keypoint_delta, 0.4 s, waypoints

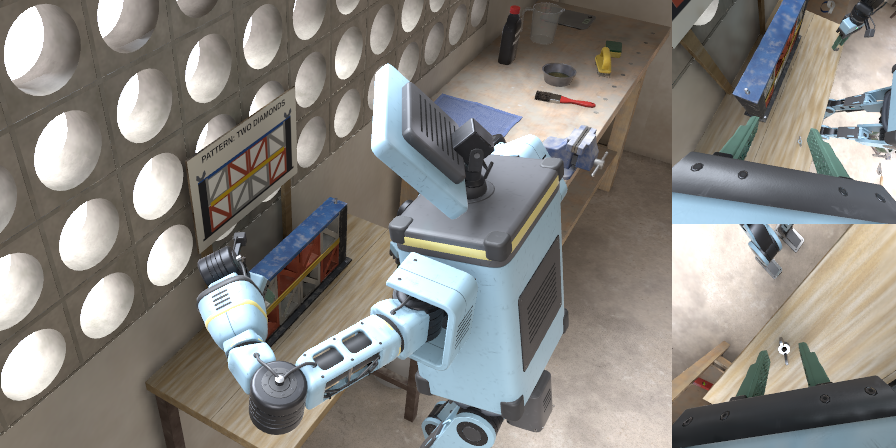R 223 1420 1568, 0 100 0, -92 0 -39, 41. L -169 1140 1192, 22 82 53, 92 0 -39, 68. Base. Camera 1453, 1 62 78, 100 -1 0

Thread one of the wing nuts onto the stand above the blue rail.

R500519501501499499501499499 L500500500 B500500500
